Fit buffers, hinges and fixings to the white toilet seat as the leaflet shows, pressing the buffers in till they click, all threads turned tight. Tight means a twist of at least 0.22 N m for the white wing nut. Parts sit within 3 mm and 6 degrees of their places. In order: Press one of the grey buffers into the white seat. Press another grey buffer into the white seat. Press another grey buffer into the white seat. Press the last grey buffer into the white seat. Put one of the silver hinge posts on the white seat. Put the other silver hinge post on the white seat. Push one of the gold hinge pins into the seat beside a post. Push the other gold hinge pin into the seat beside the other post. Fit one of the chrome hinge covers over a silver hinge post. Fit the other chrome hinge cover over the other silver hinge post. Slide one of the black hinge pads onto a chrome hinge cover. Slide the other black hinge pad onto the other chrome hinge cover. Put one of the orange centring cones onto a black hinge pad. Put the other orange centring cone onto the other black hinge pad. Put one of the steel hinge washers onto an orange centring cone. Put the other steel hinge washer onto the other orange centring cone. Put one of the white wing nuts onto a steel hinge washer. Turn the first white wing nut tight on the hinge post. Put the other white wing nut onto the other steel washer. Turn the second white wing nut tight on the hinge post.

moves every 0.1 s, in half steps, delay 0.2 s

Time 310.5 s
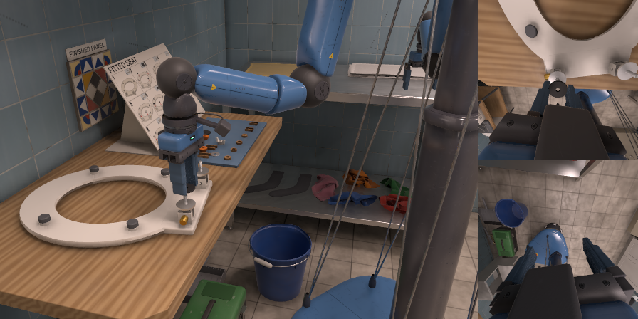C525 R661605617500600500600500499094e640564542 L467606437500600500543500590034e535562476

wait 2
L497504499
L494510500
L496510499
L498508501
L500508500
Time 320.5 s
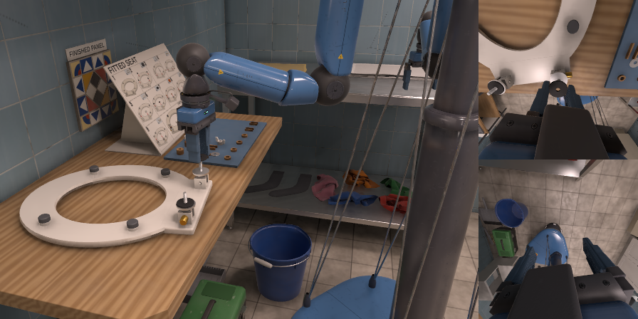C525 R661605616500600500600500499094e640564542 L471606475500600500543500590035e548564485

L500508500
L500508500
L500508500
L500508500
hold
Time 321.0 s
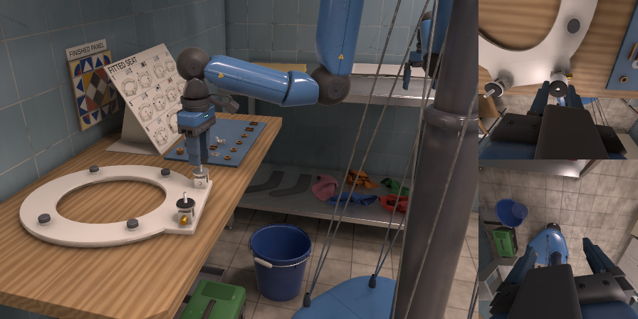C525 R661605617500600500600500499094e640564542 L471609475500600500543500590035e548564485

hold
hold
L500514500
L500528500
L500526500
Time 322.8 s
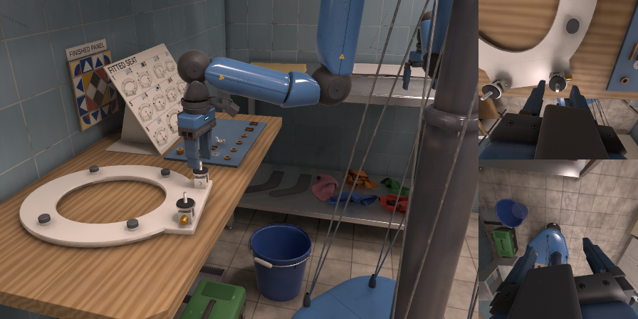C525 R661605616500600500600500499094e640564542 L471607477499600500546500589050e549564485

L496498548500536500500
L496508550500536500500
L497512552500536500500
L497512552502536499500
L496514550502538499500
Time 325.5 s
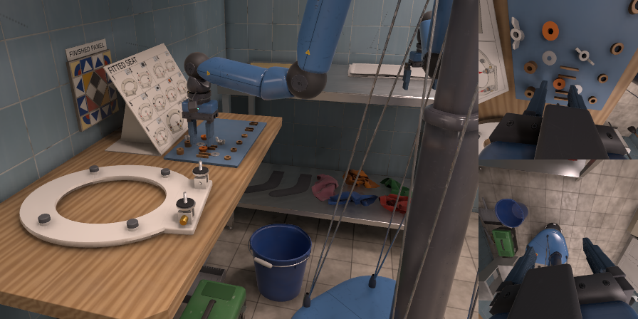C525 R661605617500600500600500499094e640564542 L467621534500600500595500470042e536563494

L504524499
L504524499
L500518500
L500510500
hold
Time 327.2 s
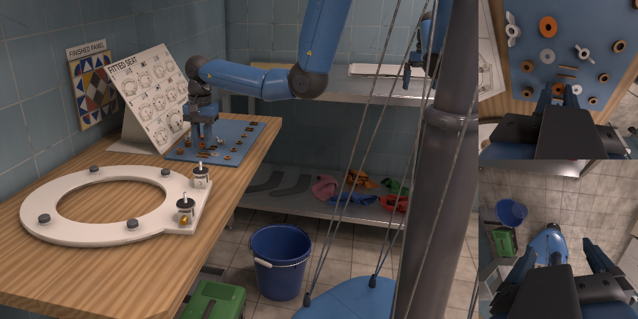C525 R661605617500600500600500499094e640564542 L467619528499600500596501473025e538563492

L501466398499480498500
L500468396500480500500
L501468398498480501500
L502468398498480501500
L501468398497480499500
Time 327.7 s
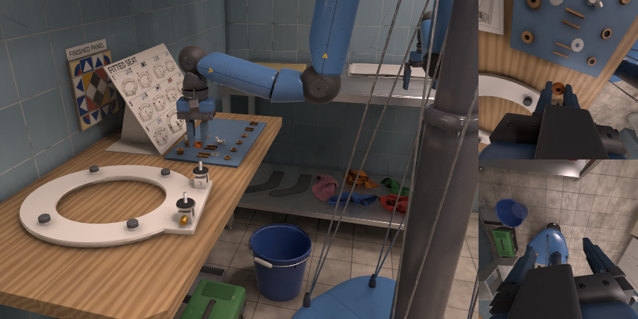C525 R661605616500600500600500499094e640564542 L467610503500600501600500490025e544564487

L500472396497480499500
L499476394500480500500
L500486392500480500500
L500496390497480499500
L500504390497480499500
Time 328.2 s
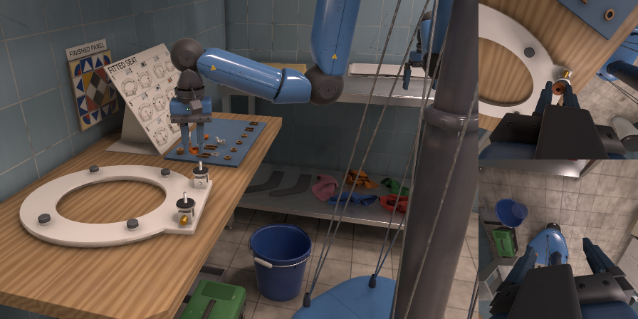C525 R661605617500600500600500499094e640564542 L467603474500600501600500509025e544564484

L500506392498478501500
L499506394498480501500
L499506399498482501500
L499506418498484501500
L501504447499490498500
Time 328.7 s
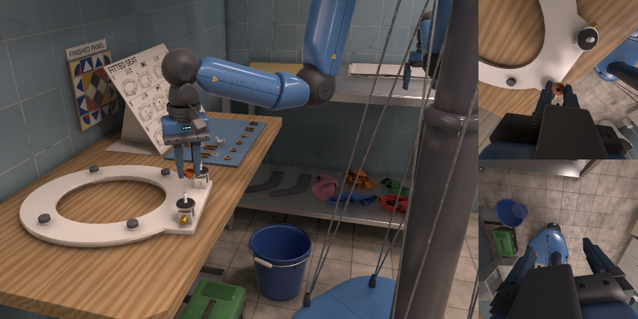C525 R661605617500600500600500499094e640564542 L467604444500600501596500528025e537563478

L498500471499494498500
L499500485
hold
hold
hold
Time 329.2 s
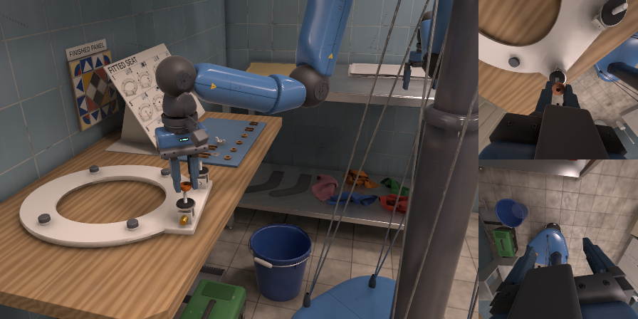C525 R661605617500600500600500499094e640564542 L467605436500600500594499534025e534562475

hold
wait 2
L498504501
L496508499
L496510499
L498510501
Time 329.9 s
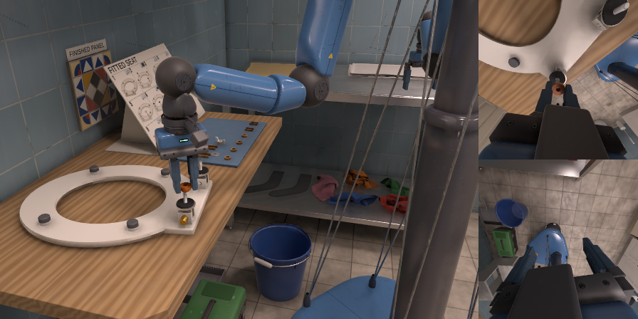C525 R661605617500600500600500499094e640564542 L466606436500600500594500534025e534562475

L500508500
L500506500
L500504500
hold
hold
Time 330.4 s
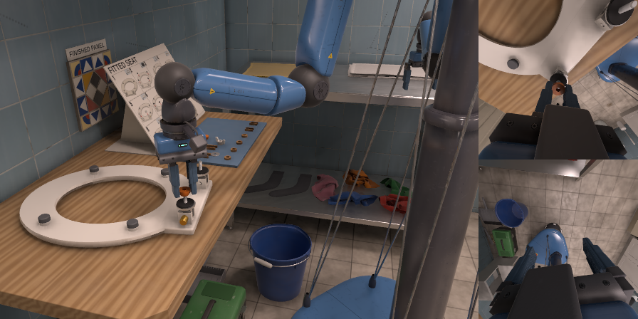C525 R661605616500600500600500499094e640564542 L466608436500600500594500534025e534562475

L500512500
L500524500
L500522500
L500514500501500502513
hold
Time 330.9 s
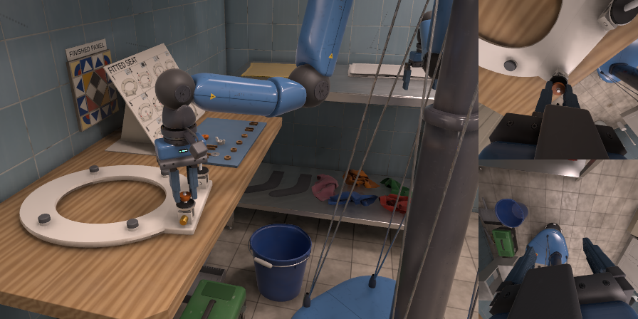C525 R661605616500600500600500499094e640564542 L466612436500600500594500534025e535562476

hold
hold
L500502500
hold
hold
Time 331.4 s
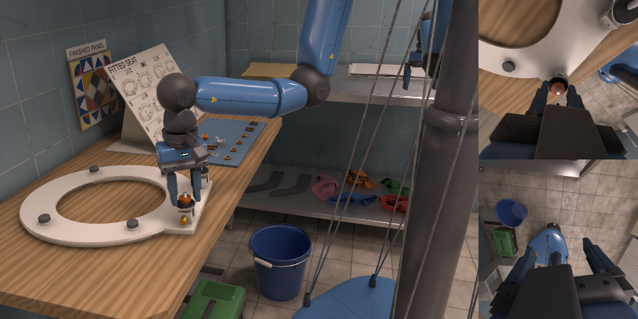C525 R661605617500600500600500499094e640564542 L466613436500600501594500534038e535562476

hold
L501474504
L500454513498498501504
L500462549500494500500
L500480585499490498500
L500492604499488498500
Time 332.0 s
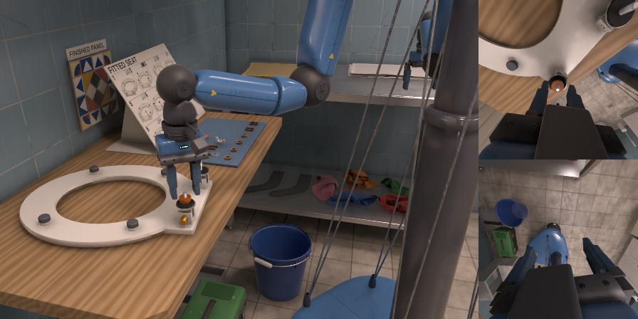C525 R661605616500600500600500499094e640564542 L466607439499600500594501535038e536563477

L498496609500488500500
L500498608502486499500
L500500608502486499500
L499502606503488501500
L499506606503488501500
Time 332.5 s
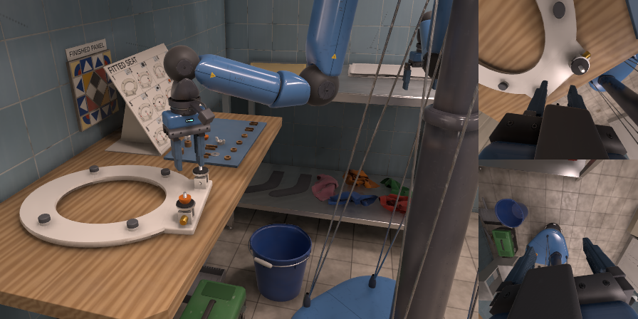C525 R661605617500600500600500499094e640564542 L466605471500600499588500547042e543564484

L499510606502488499500
L500516608502488499500
L497522607500486500500
L497524607500486500500
L497522607503488501500
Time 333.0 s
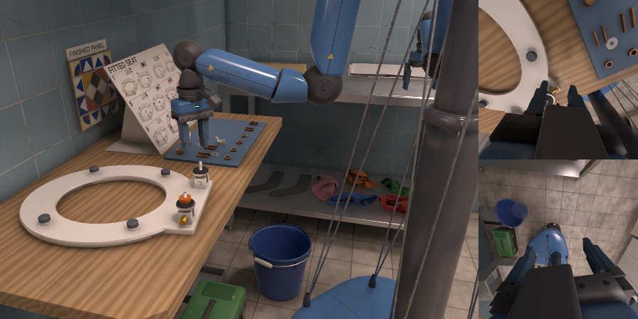C525 R661605617500600500600500499094e640564542 L466608500500600499582500557042e543564487

L498522604503488501500
L498524604502488499500
L497522607502488499500
L497522607502488499500
L499522606503488501500
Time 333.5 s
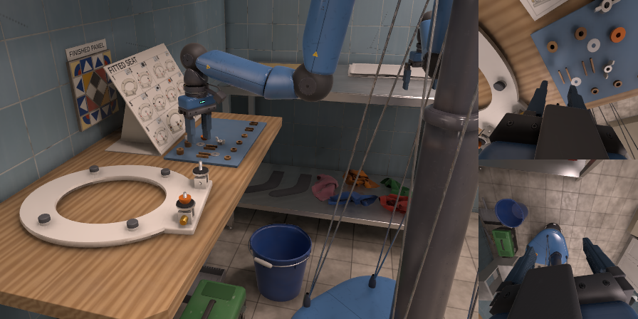C525 R661605616500600500600500499094e640564542 L466614527500600499576500565042e537563493

L498522602503488501500
L498520592500488500500
L498514568500492500500
L499508540502496499500
L498504520
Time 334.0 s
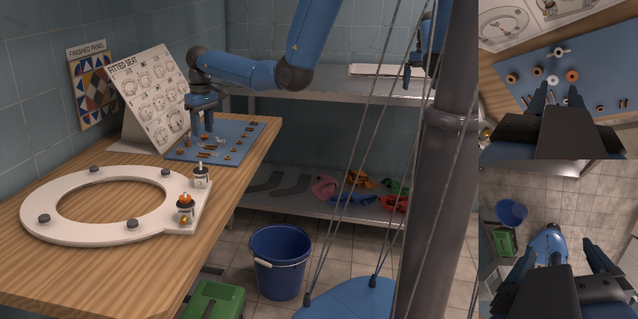C525 R661605617500600500600500499094e640564542 L466620555500600499567501574042e528559505

L499500509
hold
L500500500
hold
L500500500500498500500
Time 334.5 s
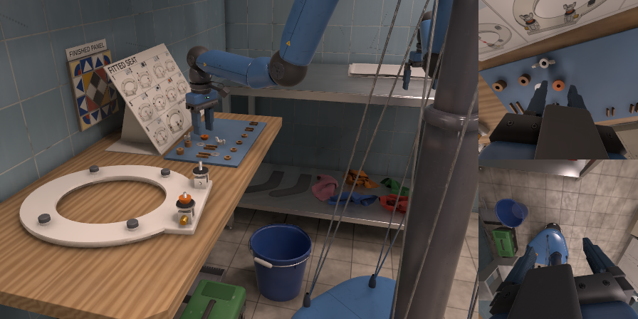C525 R661605616500600500600500499094e640564542 L466621558500600500567500574042e527558507

hold
hold
L502512499
L504524499501502502500
L503526501
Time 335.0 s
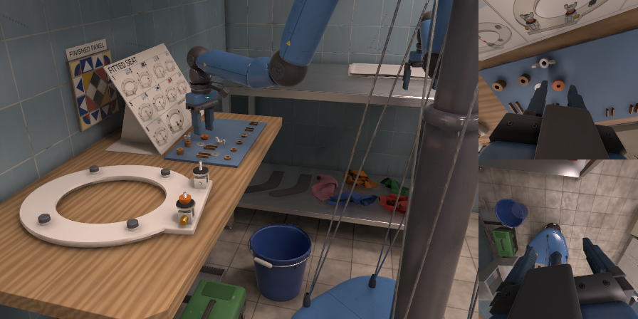C525 R661605617500600500600500499094e640564542 L466622558500600500566500575042e527558507

L501518502
L500508500
hold
hold
L502500499500500500460
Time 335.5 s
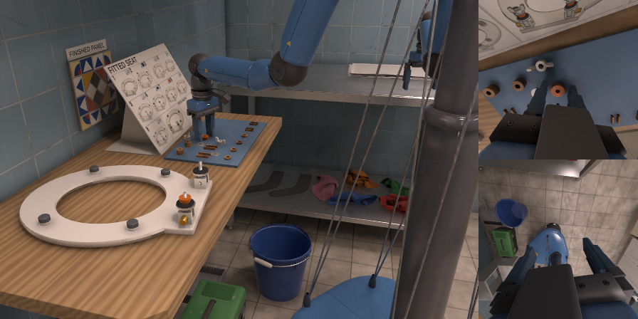C525 R661605617500600500600500499094e640564542 L466626558500600500567500574042e527559506

L502500499500500500460
L500500500500500500460
hold
L500500500500500500472
hold
L501488496
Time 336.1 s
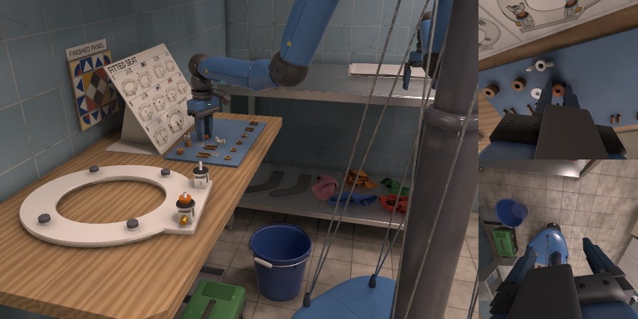C525 R661605617500600500600500499094e640564542 L467626558500600500567500574025e527559506

L501466491
L501456468
L504462433
L506468409
L507472398
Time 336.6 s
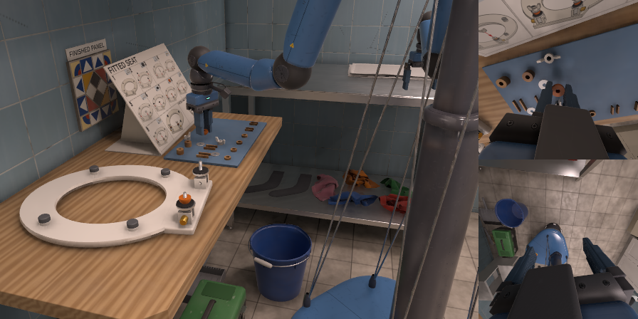C525 R661605617500600500600500499094e640564542 L467618551499600500567500574024e531561501

L506476396
L506478396
L504478397
L504476397
L506478396
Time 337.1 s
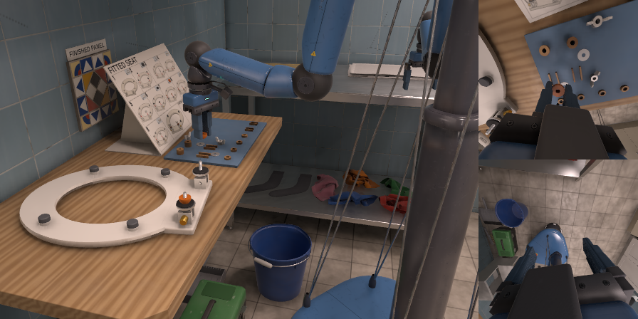C525 R661605616500600500600500499094e640564542 L468611522499600501567500574024e541564490

L508480396
L506480396
L506480396
L505484399
L505494405
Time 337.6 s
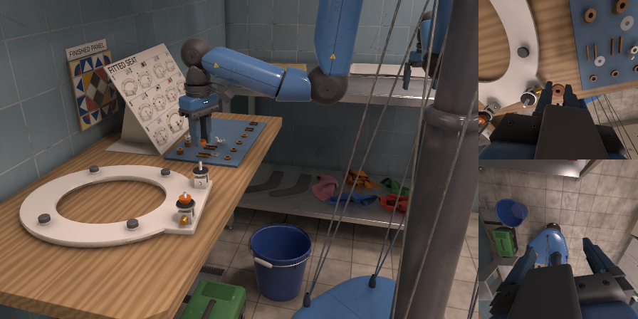C525 R661605616500600500600500499094e640564542 L470605494499600501567500574024e548564486

L503502425
L502504451
L501504472
L500502487
hold
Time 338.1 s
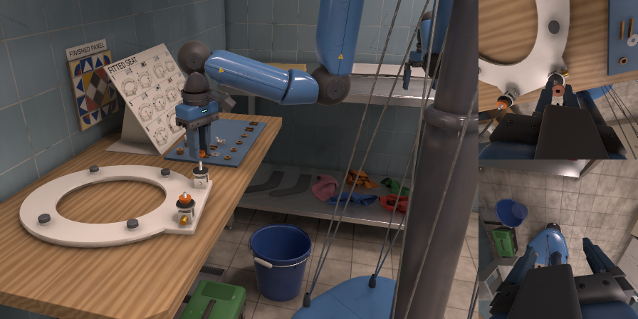C525 R661605616500600500600500499094e640564542 L471605476500600500567500574024e548564485

hold
hold
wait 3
L501504497
L501508497
L502510499
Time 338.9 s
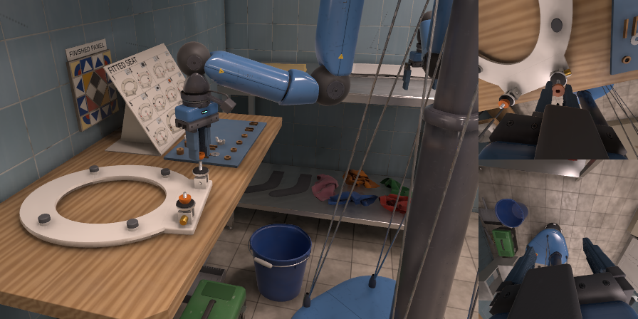C525 R661605617500600500600500499094e640564542 L471605475499600500567500574024e548564485

L500508500
L500508500
L500506500
L500504500
hold
